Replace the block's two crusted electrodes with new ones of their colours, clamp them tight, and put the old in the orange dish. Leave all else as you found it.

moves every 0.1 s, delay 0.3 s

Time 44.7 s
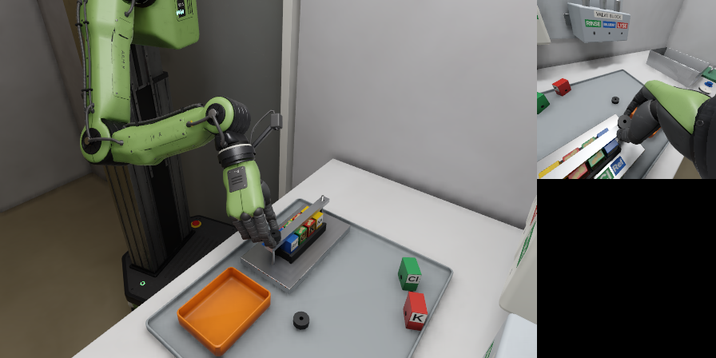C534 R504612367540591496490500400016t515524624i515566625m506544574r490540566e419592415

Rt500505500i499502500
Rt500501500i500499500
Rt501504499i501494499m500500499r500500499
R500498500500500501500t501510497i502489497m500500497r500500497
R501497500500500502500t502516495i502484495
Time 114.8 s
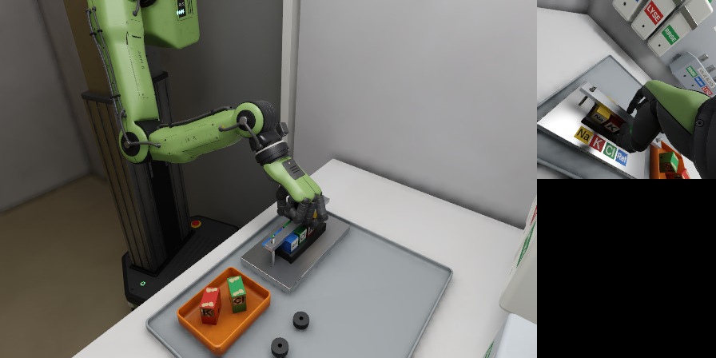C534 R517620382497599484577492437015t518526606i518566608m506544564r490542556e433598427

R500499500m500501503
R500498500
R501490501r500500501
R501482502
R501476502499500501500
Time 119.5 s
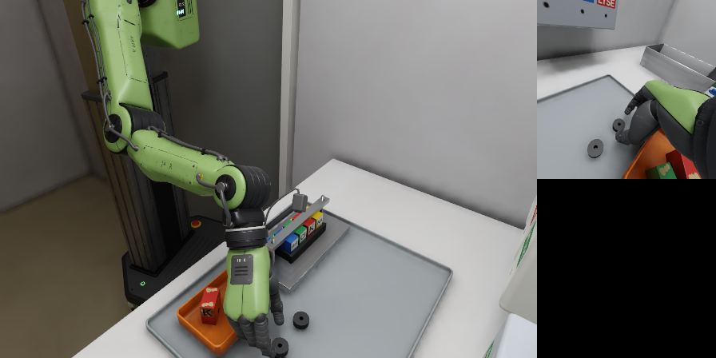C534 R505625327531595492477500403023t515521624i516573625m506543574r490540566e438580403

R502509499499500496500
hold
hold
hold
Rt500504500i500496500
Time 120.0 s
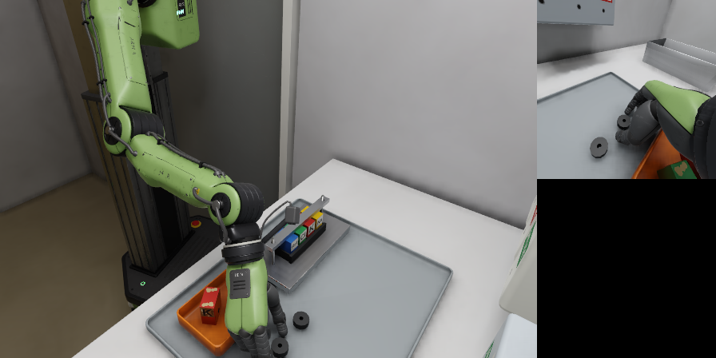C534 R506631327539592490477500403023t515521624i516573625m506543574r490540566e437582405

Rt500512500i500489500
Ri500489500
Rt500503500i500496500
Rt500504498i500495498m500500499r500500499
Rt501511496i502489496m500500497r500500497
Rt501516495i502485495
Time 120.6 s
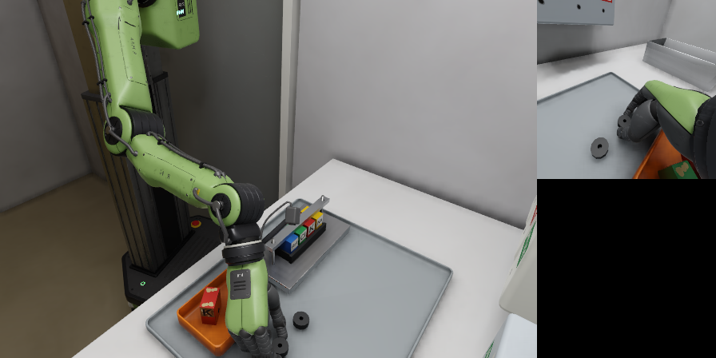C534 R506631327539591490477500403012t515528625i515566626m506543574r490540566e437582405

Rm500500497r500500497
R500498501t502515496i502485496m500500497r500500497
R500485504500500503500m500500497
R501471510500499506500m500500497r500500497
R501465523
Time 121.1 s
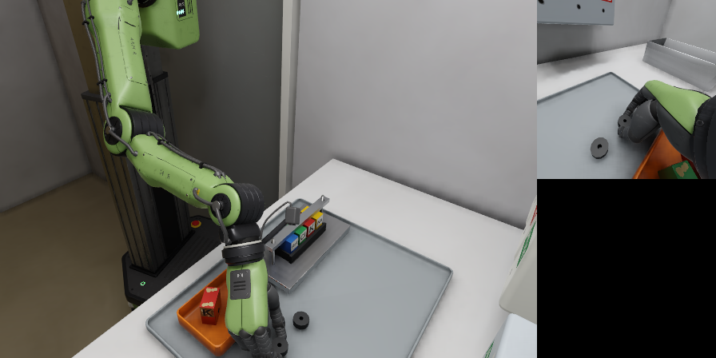C534 R506631327539591490477500403010t515529624i516564625m506544571r490540563e437582405

R499468536498498502500m500500497r500501497
R498470546498497499500
R498470551498496498500m500500497r500501498
R499472555500496498500
R499477555501495498500m500501498r500501498
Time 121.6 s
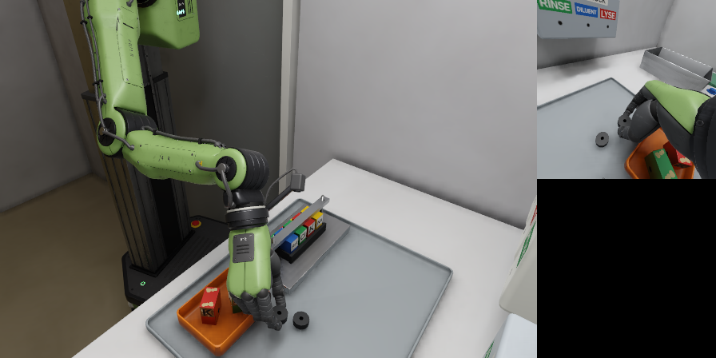C534 R506618335534593490478497402010t515529624i516564625m506544567r490541559e432584405

R500490548502496498500
R500502537503497497500
R501506523503498498500
R501504511
R501502504
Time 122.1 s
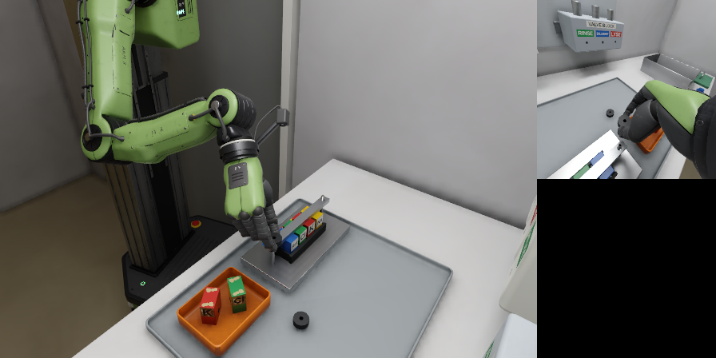C534 R504606361538592491485497401010t515529624i516564625m506544563r490542556e422589410

hold
R501500501
hold
R501501500
R500504500500499500500t503515496r500501500
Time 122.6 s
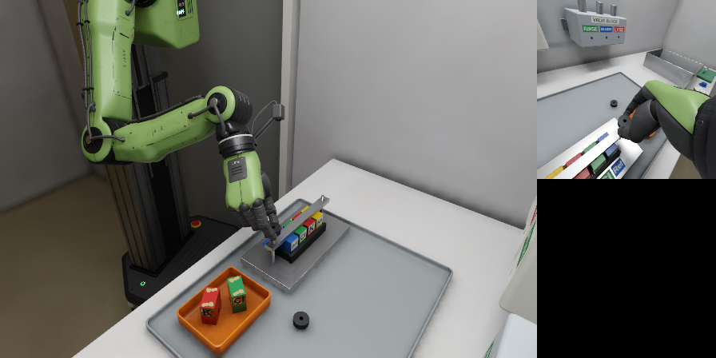C534 R504608367540591495487500401010t515529624i516564625m506545563r490542556e421591413

R500508500500498500500
R499510500500498500500
R500509500500498500500
R500506500
hold
hold
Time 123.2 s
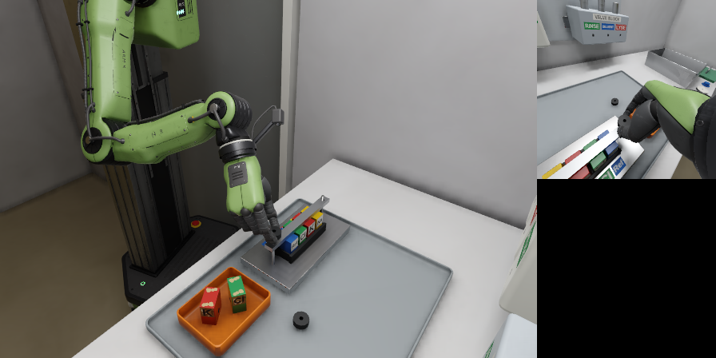C534 R504610367540591495489500401010t516529624i516564625m506545563r490543556e420592414

hold
Rt502511497i501488496
Rt500504499i500496499
Rt500499500i500501500
Rt500498500i500502500
Rt500497500i500503500
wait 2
Rt500499500i500501500m500499505r500498504
Rt500499500m500498507r500499505
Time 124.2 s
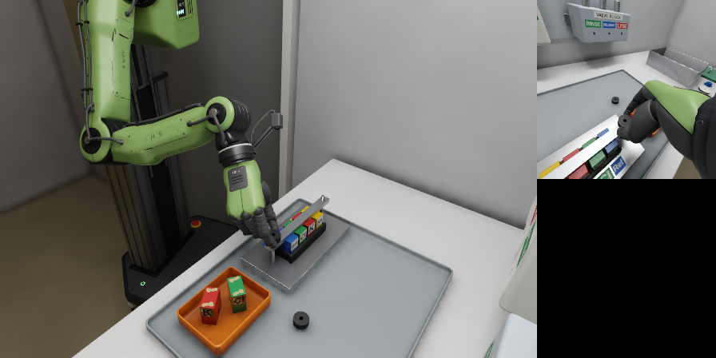C534 R504612367540591495490500401015t515527624i516568625m506545563r490543556e419592414

Rm500498507r500499505
Rm500500503r500499506
Rt500499501m500500502
Rm500500502r500499504
Rt500499500m500500502
Rm500500502
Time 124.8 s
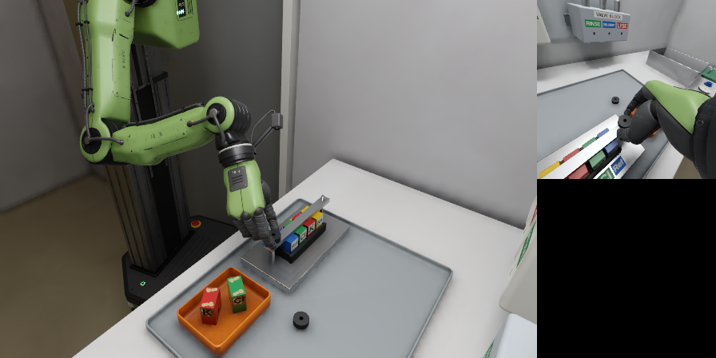C534 R504612367540591496490500401016t515525624i516569626m506542570r490541562e419592414

Rm500501502
R504500501500500498500
R507500502501500496500
R508500507501500495500
R505500512501499496500
R496500510501499500500
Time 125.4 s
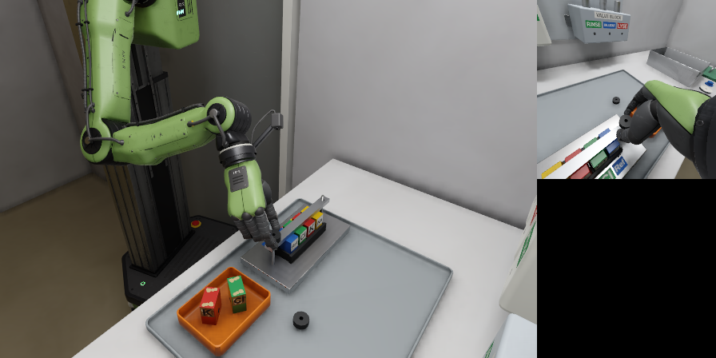C534 R505612367542591496490500401017t515524624i516569626m506543574r490540566e419592415

R486499505500500505500
R482500508500501506500i499493499
R483500510500501504500i499490498
R490500492499501506500i499486498
R500499471498502507500i501486498
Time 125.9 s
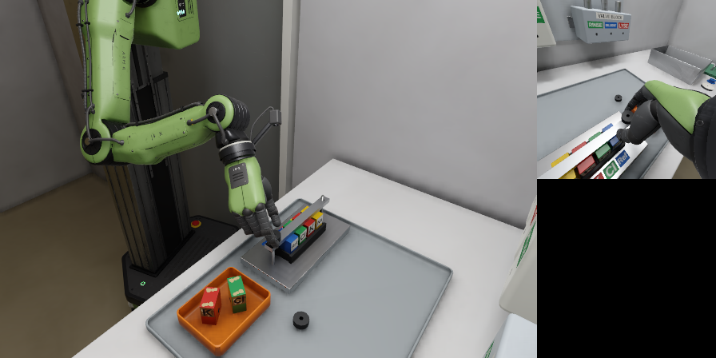C534 R504612370542591497490501400022t515524624i516577626m506543574r490540566e418593416

R510500473499501502500i501494499
R516501487500500496500i500502500
R516500492500500494500t503504500i500504501
R514500490500500495500t505508500
R508501508501499495500t505510500i500502501
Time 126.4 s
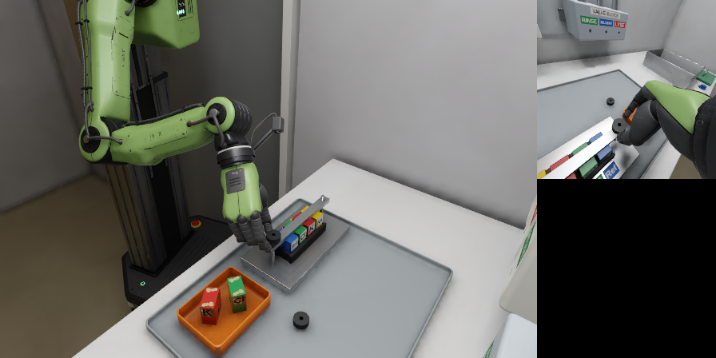C534 R503612364536593495489499401020t511519624i515565624m506543574r490540566e419591413

R500501528502498494500t503511499
R489499528501499498500t501505499
R484498513500500503500t499499500
R483500509500500505500t498497500
R485500510500500504500i499490498
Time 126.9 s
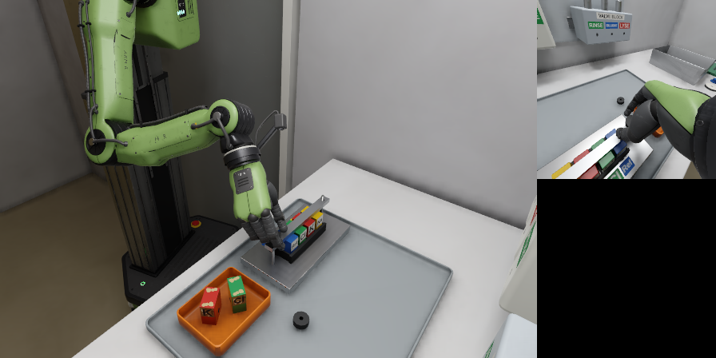C534 R507612369545589497490502400015t517527624i515570626m506543574r490540566e421593415

R491499492499501506500i500487498
R500498471498502507500i501487498
R510500472499502503500
R516502487500500496500i500501500
R516501492500500494500i500503501
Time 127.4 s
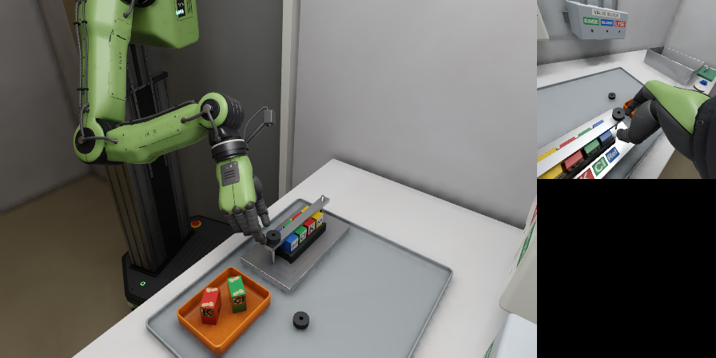C534 R500612369537593495489499401017t515525624i515569625m506543574r490540566e416593415

R513501490499500495500t506507500
R508501507501499495500t505510500
R501501528502498494500t504511499i500501500
R490499528502499498500t501506499
R484498514500500503500t499500500
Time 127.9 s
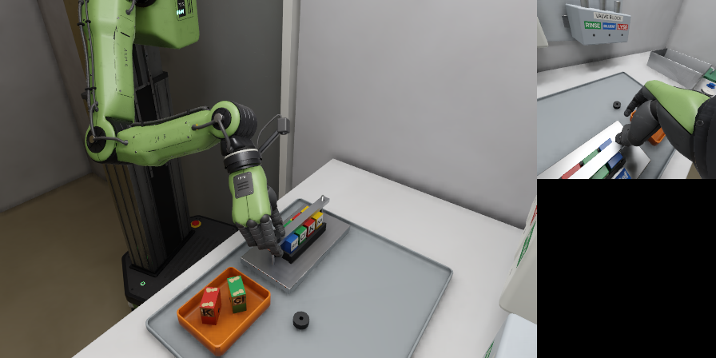C534 R508612364542591495489500401019t516522625i515569626m506543574r490540566e422592414

R483500509500500505500t498497500i499495499
R484500510500500504500i499490498
R490499492499501506500i500487498
R500498471498502507500i501487498
R511500472499502503500i501494499
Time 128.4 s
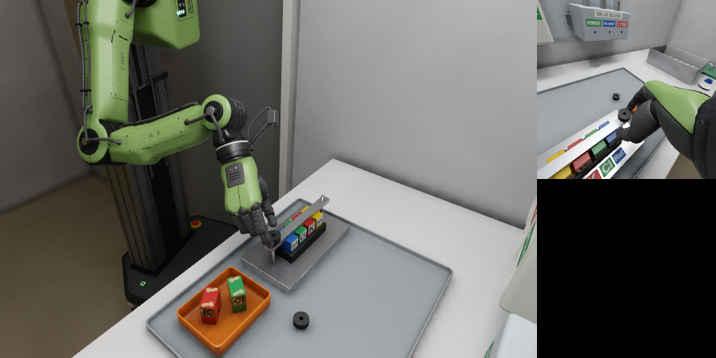C534 R502612372541591497490501400021t516525624i514579626m506543574r490540566e417593416

R516502487500500496500i500501501
R516500492499499494500t503504500i500503501
R513501490499500495500t505508500
R508501507501500495500t505510499i500501500
R501501528503499494500t503511499
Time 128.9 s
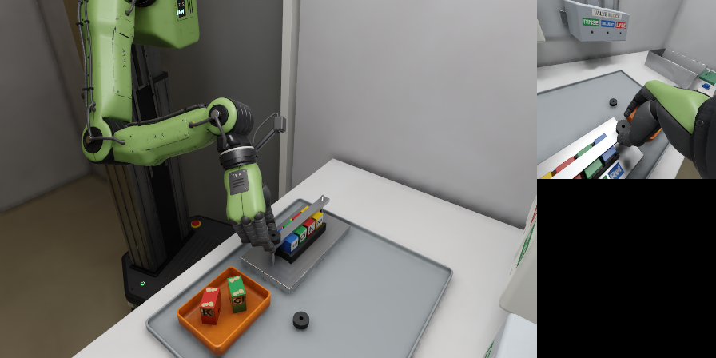C534 R505612364539592495489499401023t512518625i515567625m506543574r490540566e421591413

R490499528502499498500t501506499
R484498514500500503500t499500500
R482500509500500505500t498497500
R484500510500500505500i499490499
R491500492499501506500i500487498
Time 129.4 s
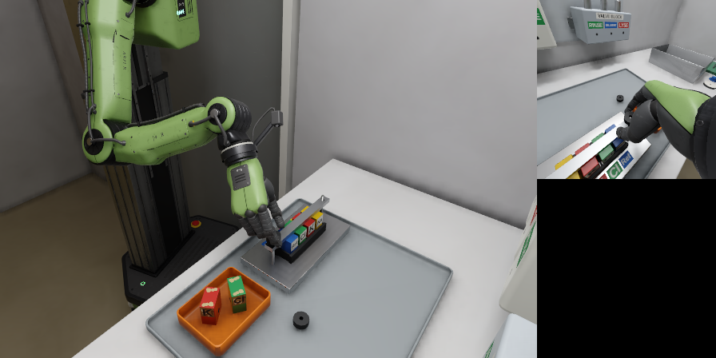C534 R505612370543590497490501401018t517527624i515578626m506543574r490540566e418593416

R500499471498502507500i501487498
R510500472498501502500i501494499
R516501487500500496500i500501501
R516500492500500494500i500504501
R514500490499500495500t506507500
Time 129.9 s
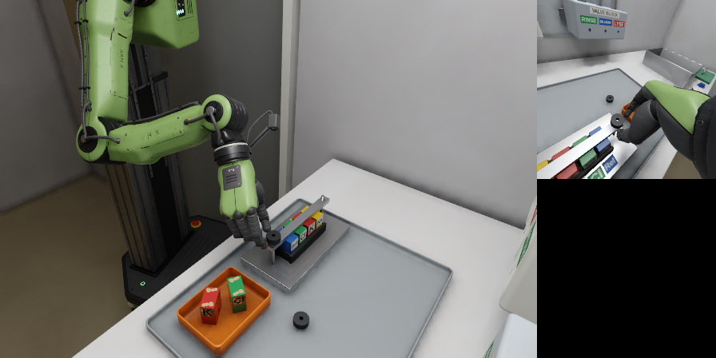C534 R501612365535594494488499401016t514523624i515566624m506543574r490540566e418592414

R509501507500499495500t506510500
R501501528502498494500t504512499
R490500528502499498500t501506500
R484498514500500503500t499500500
R483500509500500505500t498497500
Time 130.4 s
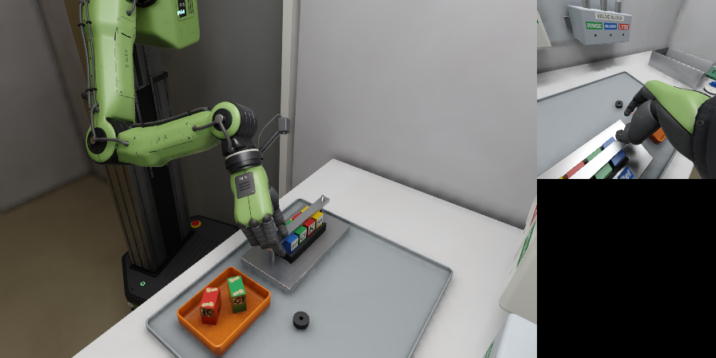C534 R508612365543590496490501401018t516524625i515569625m506543574r490540566e422592414

R484500510500500505500i499490499
R491500492499501506500i500487498
R500499471498502507500i501486498
R510500472499502502500i501493499
R516501487500500496500i500501500
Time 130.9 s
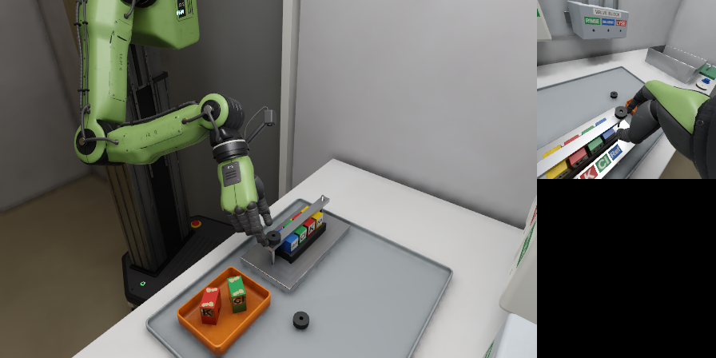C534 R500612372540592497490501400020t515525624i514575626m506543574r490540566e415593416

R516500492500500494500i500504501
R514501490499500495500t505508500
R508501507501499495500t505510500
R500501528502498494500t503511499
R490499528502499498500
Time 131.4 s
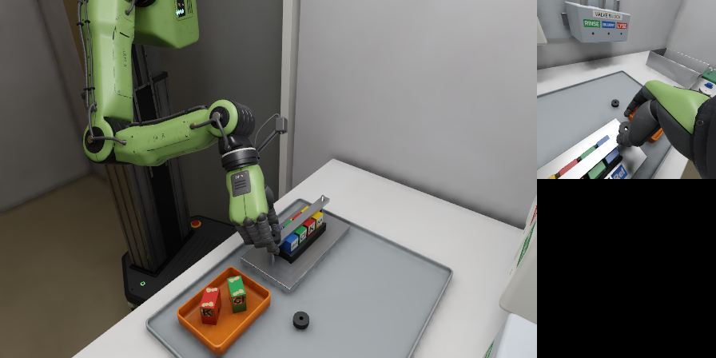C534 R506612363540591495489499401024t513517625i515568625m506543574r490540566e422591413

R484499514500500503500t499500500
R483500509500500505500t498497500i499495499
R484500512500500504500i499490498
R491499503500501504500i500487498
R500499490499501503500i501487498
